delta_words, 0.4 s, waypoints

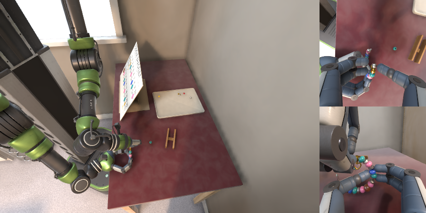R -111 692 258, 99 2 14, 14 5 -99, 6, tips 0 -12 129, 12 11 130, -12 11 130. L -125 653 296, 15 94 30, 97 -20 15, 16, tips 0 17 129, 12 -16 131, -12 -16 130. Base. Camera 732, 2 77 64, 100 -2 0

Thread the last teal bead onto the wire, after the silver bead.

R right 0 close 6t500504497i500495498m500498499 L open 1t500501500i500500500m500500500 B500500500
